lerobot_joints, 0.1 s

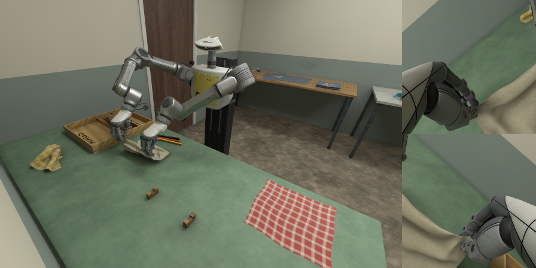R joints 110 34 -118 67 -89 32 -125, 797 -32 912, 13 2 -99, 98 18 13, 0, tips 18 47 132, 27 60 136, 7 58 135, -11 52 131. L joints 103 53 -115 100 51 -43 93, 782 167 913, 13 0 -99, -99 3 -13, 0, tips 18 -46 133, 26 -60 135, 6 -57 134, -11 -53 132. Torso joints 604. Base. Camera 1196 766 1410, -70 -52 -50, -61 79 3
{"right_j1.pos": 109.7, "right_j2.pos": 33.9, "right_j3.pos": -118.0, "right_j4.pos": 66.9, "right_j5.pos": -88.9, "right_j6.pos": 32.4, "right_j7.pos": -124.7, "right_grip.pos": 0, "right_thumb_x.pos": 18.1, "right_thumb_y.pos": 46.9, "right_thumb_z.pos": 132.3, "right_index_x.pos": 26.5, "right_index_y.pos": 59.5, "right_index_z.pos": 136.0, "right_middle_x.pos": 6.5, "right_middle_y.pos": 58.0, "right_middle_z.pos": 134.5, "right_ring_x.pos": -11.4, "right_ring_y.pos": 52.4, "right_ring_z.pos": 130.9, "left_j1.pos": 102.6, "left_j2.pos": 53.0, "left_j3.pos": -115.1, "left_j4.pos": 99.5, "left_j5.pos": 50.5, "left_j6.pos": -42.7, "left_j7.pos": 93.4, "left_grip.pos": 0, "left_thumb_x.pos": 17.9, "left_thumb_y.pos": -46.0, "left_thumb_z.pos": 132.6, "left_index_x.pos": 25.8, "left_index_y.pos": -60.1, "left_index_z.pos": 135.4, "left_middle_x.pos": 5.6, "left_middle_y.pos": -57.1, "left_middle_z.pos": 134.4, "left_ring_x.pos": -11.0, "left_ring_y.pos": -53.4, "left_ring_z.pos": 131.7, "t1.pos": 604.4, "forward.pos": 0.0, "left.pos": 0.0, "turn_left.pos": 0.0}

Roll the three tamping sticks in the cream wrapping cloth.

{"right_j1.pos": 106.1, "right_j2.pos": 31.8, "right_j3.pos": -116.4, "right_j4.pos": 60.7, "right_j5.pos": -86.5, "right_j6.pos": 32.2, "right_j7.pos": -130.2, "right_grip.pos": 0, "right_thumb_x.pos": 20.0, "right_thumb_y.pos": 71.2, "right_thumb_z.pos": 120.3, "right_index_x.pos": 21.2, "right_index_y.pos": 40.6, "right_index_z.pos": 127.7, "right_middle_x.pos": 5.9, "right_middle_y.pos": 51.1, "right_middle_z.pos": 131.0, "right_ring_x.pos": -11.4, "right_ring_y.pos": 52.4, "right_ring_z.pos": 130.9, "left_j1.pos": 101.5, "left_j2.pos": 50.2, "left_j3.pos": -116.1, "left_j4.pos": 94.2, "left_j5.pos": 52.6, "left_j6.pos": -39.9, "left_j7.pos": 91.4, "left_grip.pos": 0, "left_thumb_x.pos": 20.9, "left_thumb_y.pos": -70.5, "left_thumb_z.pos": 120.3, "left_index_x.pos": 21.9, "left_index_y.pos": -42.9, "left_index_z.pos": 127.9, "left_middle_x.pos": 5.5, "left_middle_y.pos": -49.2, "left_middle_z.pos": 130.5, "left_ring_x.pos": -11.0, "left_ring_y.pos": -53.3, "left_ring_z.pos": 131.8, "t1.pos": 603.8, "forward.pos": 0.2, "left.pos": 0.0, "turn_left.pos": 0.0}
